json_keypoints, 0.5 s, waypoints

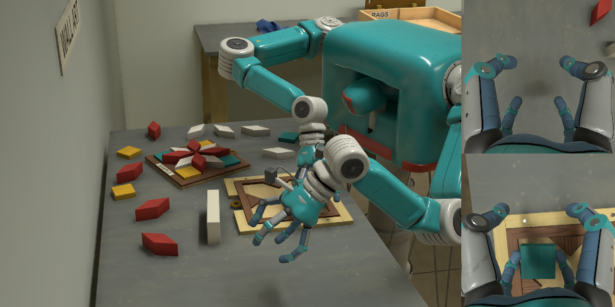R 343 110 58, 17 43 -89, 40 -85 -34, 86, tips 0 -55 123, 54 0 123, 0 45 123, -45 0 122. L 597 312 136, 58 -27 -77, 20 -87 46, 75, tips 0 45 123, 44 0 123, 0 -44 123, -44 0 123. Base. Camera 1099 1134 759, -42 -81 -42, -88 47 -2
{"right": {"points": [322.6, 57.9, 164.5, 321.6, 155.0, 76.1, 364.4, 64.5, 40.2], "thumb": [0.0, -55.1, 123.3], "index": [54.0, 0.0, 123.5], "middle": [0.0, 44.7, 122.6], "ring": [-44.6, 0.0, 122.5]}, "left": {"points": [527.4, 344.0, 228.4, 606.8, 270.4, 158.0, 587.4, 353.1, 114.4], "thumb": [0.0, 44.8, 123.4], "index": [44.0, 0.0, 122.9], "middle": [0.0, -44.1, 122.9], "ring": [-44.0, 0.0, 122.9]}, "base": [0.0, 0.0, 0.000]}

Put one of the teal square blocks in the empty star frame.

{"right": {"points": [318.4, 65.5, 160.2, 316.3, 158.1, 71.2, 358.7, 83.3, 39.6], "thumb": [0.0, -55.1, 123.5], "index": [54.5, 0.0, 123.5], "middle": [0.0, 39.3, 122.2], "ring": [-39.6, 0.0, 122.2]}, "left": {"points": [527.1, 344.4, 227.6, 606.4, 270.1, 157.5, 587.6, 353.6, 113.7], "thumb": [0.0, 43.7, 123.6], "index": [44.4, 0.0, 122.9], "middle": [0.0, -44.4, 122.9], "ring": [-44.4, 0.0, 122.9]}, "base": [0.0, 0.0, 0.001]}
